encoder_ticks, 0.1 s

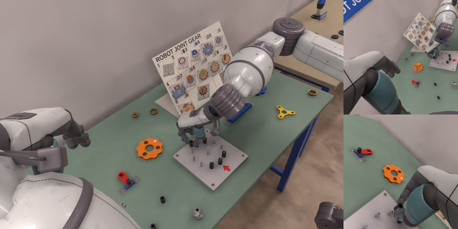R joints 134 20 -91 110 60 -85 85, 711 133 77, 1 0 -100, 99 11 1, 1, tips 22 42 153, 24 73 155, 9 54 86. L joints 149 60 -57 61 104 -115 -35, 668 562 478, 0 0 -100, -61 79 0, 119, tips 21 14 152, 30 -130 154, 6 -130 154. Torso joints 280. Base. Camera 380 644 820, 45 -56 -70, -83 -55 -9
3573,2277,1013,3297,2730,1078,3016,1,22,42,153,24,73,155,9,54,86,3747,2727,1405,2745,3229,737,1654,119,21,14,152,30,-130,154,6,-130,154,280,0,0,2048

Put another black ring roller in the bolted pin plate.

3567,2272,1011,3299,2729,1072,3024,0,23,51,151,25,65,152,9,54,83,3747,2727,1405,2746,3229,737,1655,119,21,14,152,30,-130,154,6,-130,154,280,0,0,2048
